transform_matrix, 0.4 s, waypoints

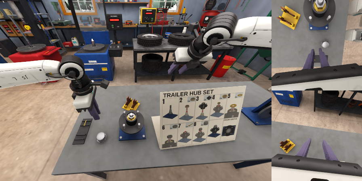R 583 -241 1082, 57 0 -82, 0 -100 0, 50. L 414 177 945, 0 0 -100, -99 -13 0, 20. Base. Camera 153 -4 1338, 74 -3 -67, -5 -100 0
right matrix: 0.819 0.004 0.574 0.583 0.004 -1.000 0.002 -0.241 0.574 0.001 -0.819 1.082; gripper: 0.050
left matrix: 0.130 -0.991 0.000 0.414 -0.991 -0.130 0.000 0.177 0.000 0.000 -1.000 0.945; gripper: 0.020
base: 0.000 0.000 0.000

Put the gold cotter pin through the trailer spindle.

right matrix: 0.819 0.004 0.574 0.583 0.004 -1.000 0.001 -0.241 0.574 0.002 -0.819 1.082
left matrix: 0.663 -0.749 -0.001 0.419 -0.749 -0.663 -0.001 0.227 0.000 0.002 -1.000 0.911
